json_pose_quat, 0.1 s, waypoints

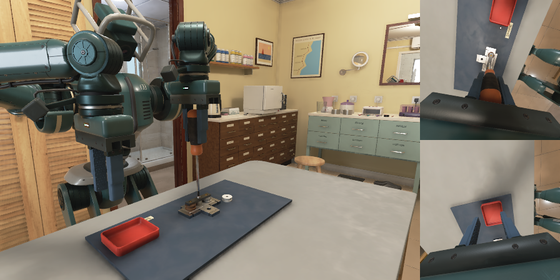R 516 -264 123, 0 0 -100, -100 -1 0, 45. L 509 -56 179, 1 0 -100, -100 -1 -2, 29. Base. Camera 905 -434 279, -67 72 -19, 73 68 0
{"right": {"position": [0.516, -0.264, 0.123], "rotation": [0.000, 0.710, -0.704, 0.000], "gripper": 0.045}, "left": {"position": [0.509, -0.056, 0.179], "rotation": [0.007, -0.711, 0.703, -0.004], "gripper": 0.029}, "base": [0.000, 0.000, 0.000]}

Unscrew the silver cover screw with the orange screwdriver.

{"right": {"rotation": [0.000, 0.710, -0.704, -0.002]}, "left": {"position": [0.509, -0.056, 0.182], "rotation": [0.006, -0.714, 0.700, -0.005], "gripper": 0.000}}
